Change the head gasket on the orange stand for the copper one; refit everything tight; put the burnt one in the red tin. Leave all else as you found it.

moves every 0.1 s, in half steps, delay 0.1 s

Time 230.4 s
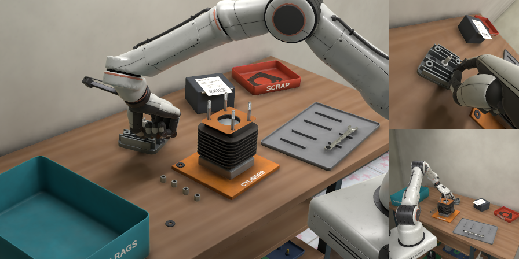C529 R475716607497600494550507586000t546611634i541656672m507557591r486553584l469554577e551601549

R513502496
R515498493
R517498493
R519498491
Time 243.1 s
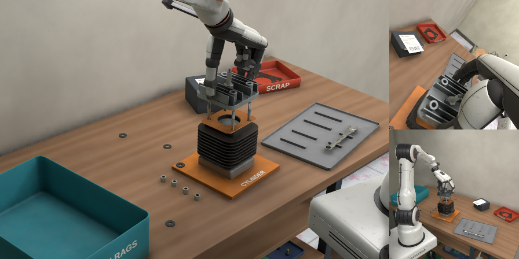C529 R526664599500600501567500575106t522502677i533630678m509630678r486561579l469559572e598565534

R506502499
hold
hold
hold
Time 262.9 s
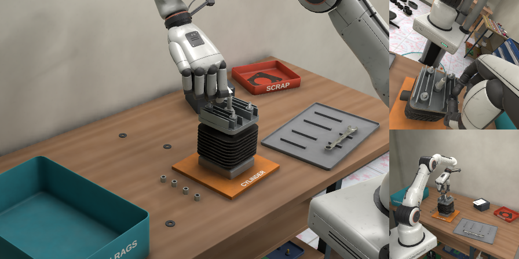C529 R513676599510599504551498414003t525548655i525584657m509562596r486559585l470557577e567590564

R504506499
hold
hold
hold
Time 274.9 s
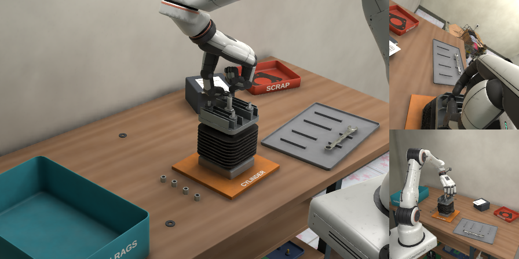C529 R525677611502600501592498539004t525547655i525583657m509563596r486559585l470557577e580575547

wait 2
R504498499t500505498i501495498l500500501
R504502499t501509497i502492496m500500499r500501499l500501499
R504504499t501511496i502489495m500500496r500501497l500501498
R502506500t500508496i501492496m500500497
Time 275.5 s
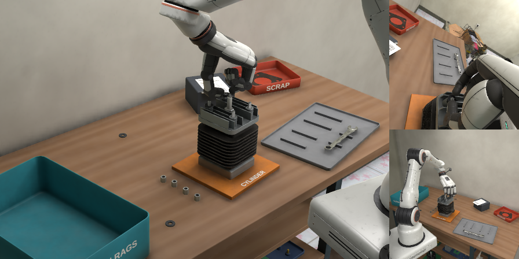C529 R525678610502600501592498539003t525547656i526583657m509563595r486559585l469558577e580575547

R502506500t500503499i500497499m500500501r500499500l500499500
R502504500t500499499i500501500r500499502l500499502
Rt500498500i500502500
R504500499i500503500
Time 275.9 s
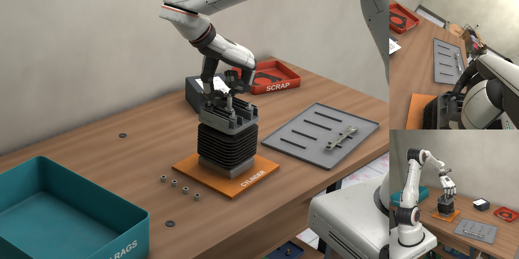C529 R525679610502600501592498539004t525547655i526583657m510562596r486558585l469557577e579575547

R504498499t500495500i499506500m500500503r500500503l501500502
R504496499t500496500i499506500r500498504l501500502
R502490500m499499507r500498504l501500502
R502482500m499498505r500499504l500500502
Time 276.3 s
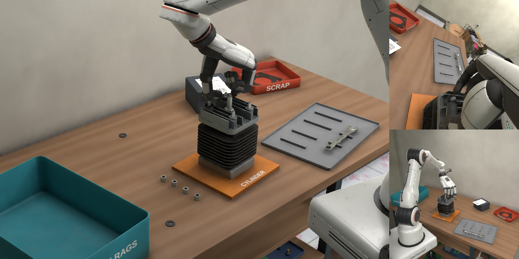C529 R525679610502600501592498539012t524542655i525590657m509562600r486557589l470557580e580575547

R502468500m500499505l500500502
R498460502t500501500m500501503r500500503l500500502
R481458509500494500500r500501502l500500502
R462466517500486500500l500500502
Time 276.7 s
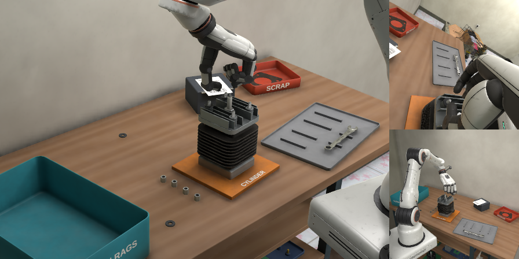C529 R523671611501600501591498541012t524543655i525591657m509562605r486557593l469556582e580574547

R438480527500478500500
R420492534500474500500l501499501
R413504537500472500500l501499501
R411514539502468502500l501499501
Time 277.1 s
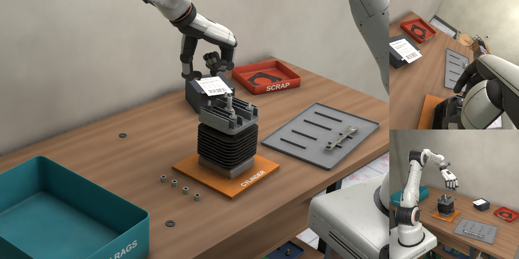C529 R507669618503600500582498557012t524543655i525591657m509562605r486557593l470556584e571581550

R417532536503468504500
R422546533501468504500
R424558531501468504500
R426564531503468504500
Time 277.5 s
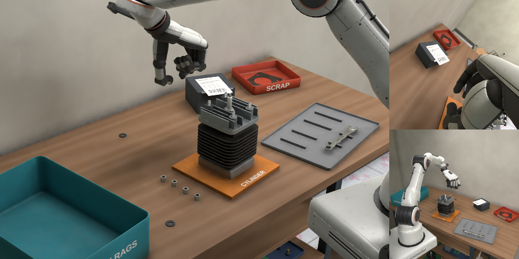C529 R489678626503600500567498575012t524543655i525591657m509562605r486557593l470555584e560592554

R428566530503468504500
R428564530501468504500
R426566533501468506500
R426566533503468506500
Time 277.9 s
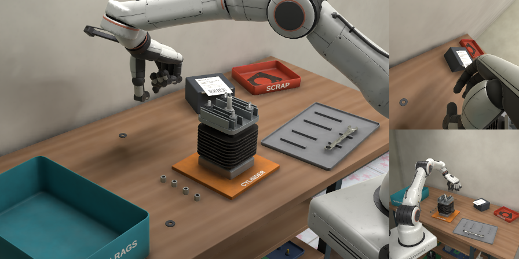C529 R475691632503600500550498587012t524543655i525591657m509562605r486557593l470555584e553601557

R432564530503470504500
R438564527501472504500
R453562520501478506500
R472556513503486506500
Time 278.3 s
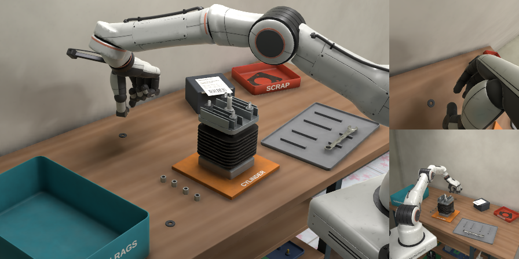C529 R459707638502600500529499596012t524543655i525591657m509562605r486557593l470555584e545620561

R487548506
R496542503
R500532502
R502518500500500502500
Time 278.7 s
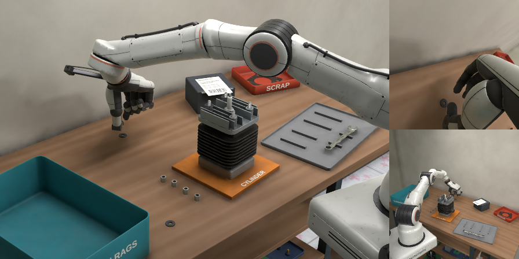C529 R457716639501600502527498596012t524543655i525591657m509562605r486557593l470555584e543624562

R502506500
hold
hold
hold
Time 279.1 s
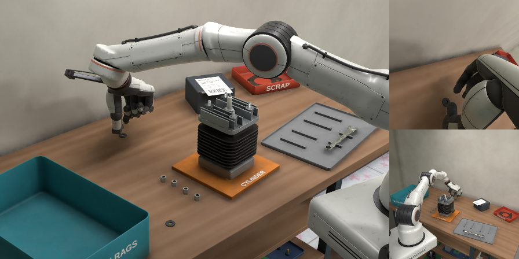C529 R457718639500600502526498596012t524543655i525591657m509562605r486557593l470555584e543625562

R502502500
R502510500
R500520498
R500524498
R500522498
